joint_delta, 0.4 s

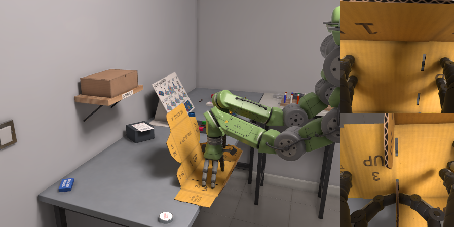R joints -11 3 32 73 46 -130 -32, 526 -112 903, 9 0 -100, 1 100 0, 126, tips 18 -78 146, 18 72 147, -18 6 138, -18 -7 138. L joints -18 -3 44 59 45 -126 -28, 488 65 875, -1 0 -100, 1 100 0, 126, tips 18 74 147, 18 -74 147, -18 -74 146, -18 74 147. Torso joints 791. Base. Camera 193 1173 1525, 38 -87 -31, -92 -40 -2

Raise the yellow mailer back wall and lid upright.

R489445469577418609441500i500501500m500489495r500510496 L502503482493494518491490t501496501i500503502m500502501r500495502 T499 B500500500
